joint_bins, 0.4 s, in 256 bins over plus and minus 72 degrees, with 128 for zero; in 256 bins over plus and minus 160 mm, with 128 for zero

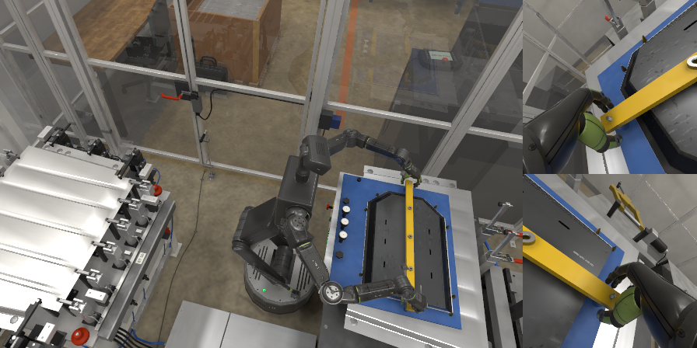R joints 74 52 -67 78 64 -64 24, 623 -347 245, -1 -1 -100, 100 2 -1, 51, tips 15 12 124, 24 79 126, 6 79 125, -10 41 59, -21 40 53. L joints 73 55 -66 80 63 -64 26, 615 360 246, 0 0 -100, -100 -1 0, 53, tips 15 -15 124, 24 -83 125, 6 -83 126, -10 -41 59, -22 -40 53. Torso joints 420. Base. Camera 58 -1062 1865, -13 61 -78, 97 25 3

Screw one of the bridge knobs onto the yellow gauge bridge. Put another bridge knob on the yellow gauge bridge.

131 130 130 132 130 122 128 143 128 129 128 128 128 128 128 128 128 128 128 131 127 129 130 131 129 130 132 130 122 128 143 128 128 128 128 129 128 128 130 128 128 128 132 128 129 132 128 128 128 128
